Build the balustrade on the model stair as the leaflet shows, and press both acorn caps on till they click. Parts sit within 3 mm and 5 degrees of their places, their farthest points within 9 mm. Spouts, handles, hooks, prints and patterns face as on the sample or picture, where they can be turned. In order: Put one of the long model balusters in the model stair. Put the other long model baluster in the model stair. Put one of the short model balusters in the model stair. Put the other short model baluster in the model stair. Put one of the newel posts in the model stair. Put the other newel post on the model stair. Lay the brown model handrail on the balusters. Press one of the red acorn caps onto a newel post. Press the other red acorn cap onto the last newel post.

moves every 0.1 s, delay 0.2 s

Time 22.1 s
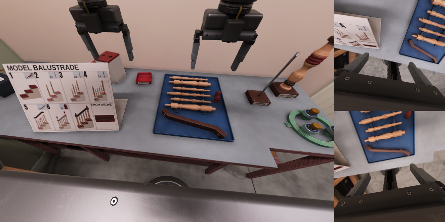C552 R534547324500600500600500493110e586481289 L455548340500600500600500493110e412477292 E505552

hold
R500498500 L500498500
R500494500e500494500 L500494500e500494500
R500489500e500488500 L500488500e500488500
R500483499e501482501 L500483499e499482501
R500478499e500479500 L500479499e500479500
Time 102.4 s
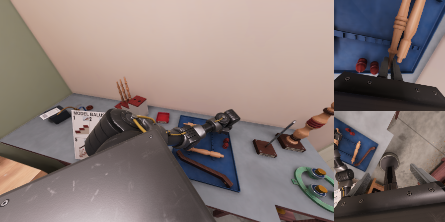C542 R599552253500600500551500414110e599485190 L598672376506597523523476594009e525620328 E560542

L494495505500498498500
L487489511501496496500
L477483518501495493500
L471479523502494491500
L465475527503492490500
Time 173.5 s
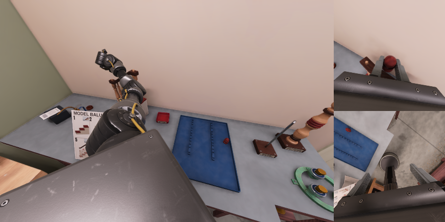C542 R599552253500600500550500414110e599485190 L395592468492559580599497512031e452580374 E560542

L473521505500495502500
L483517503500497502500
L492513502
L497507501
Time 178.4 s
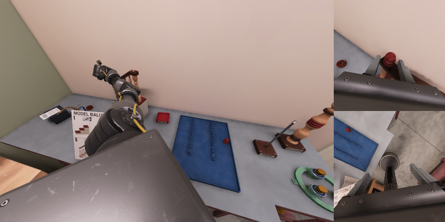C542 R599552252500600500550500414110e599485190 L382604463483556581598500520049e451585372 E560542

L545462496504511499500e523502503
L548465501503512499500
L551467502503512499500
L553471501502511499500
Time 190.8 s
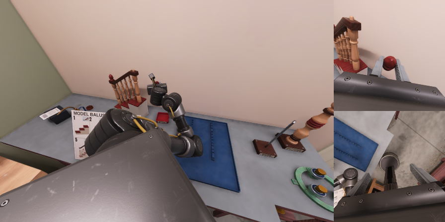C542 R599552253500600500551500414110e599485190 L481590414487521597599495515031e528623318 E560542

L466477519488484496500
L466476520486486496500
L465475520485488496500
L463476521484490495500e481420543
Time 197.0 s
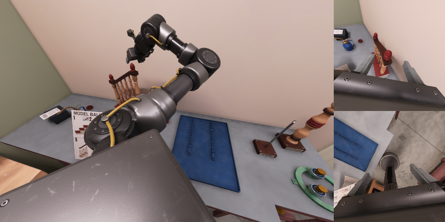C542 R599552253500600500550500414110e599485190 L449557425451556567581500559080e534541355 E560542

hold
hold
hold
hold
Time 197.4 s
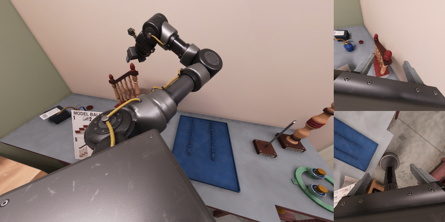C542 R599552253500600500551500414110e599485190 L450556424450555567580500560080e535542354 E560542

hold
hold
hold
hold
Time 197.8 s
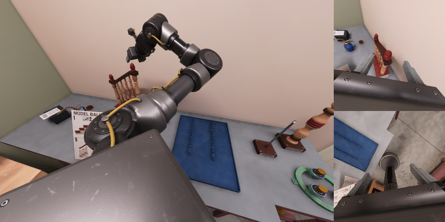C542 R599552253500600500551500414110e599485190 L450556424450555567580500560080e535542354 E560542

hold
hold
hold
hold
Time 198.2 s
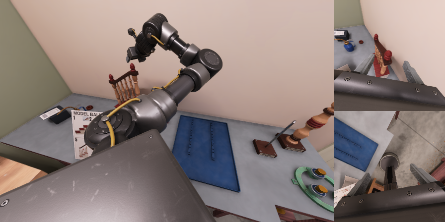C542 R599552253500600500551500414110e599485190 L450556424450555567580500560080e535542354 E560542

done
